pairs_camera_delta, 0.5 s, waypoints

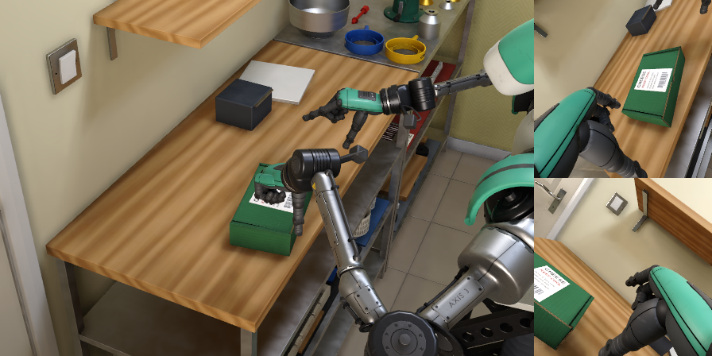R 135 -106 1621, -59 62 52, -80 -52 -29, 69, tips 15 -11 123, 15 104 124, 7 43 75, -10 40 66, -21 39 60. L 31 60 1364, -6 76 64, 47 59 -66, 69, tips 15 11 123, 15 -104 124, 7 -43 74, -10 -40 66, -21 -39 60. Base. Camera 1863, 2 -81 -59

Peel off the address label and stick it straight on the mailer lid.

done
